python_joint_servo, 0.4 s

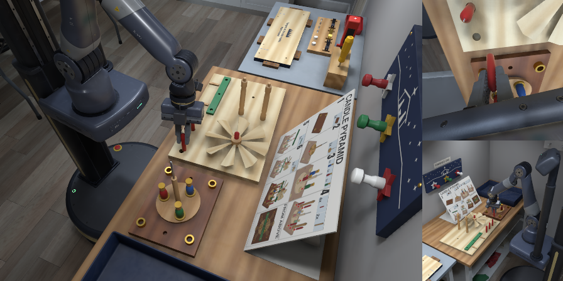R joints -5 28 103 -19 47 86, 455 -22 113, 8 -24 -97, 93 37 -1, 13. Torso joints 479. Base. Camera 811 -456 774, -33 55 -77, 86 51 0
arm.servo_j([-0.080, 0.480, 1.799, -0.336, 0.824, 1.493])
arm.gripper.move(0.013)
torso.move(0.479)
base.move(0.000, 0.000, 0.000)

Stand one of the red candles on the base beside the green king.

arm.servo_j([-0.074, 0.481, 1.789, -0.336, 0.832, 1.486])
arm.gripper.move(0.007)
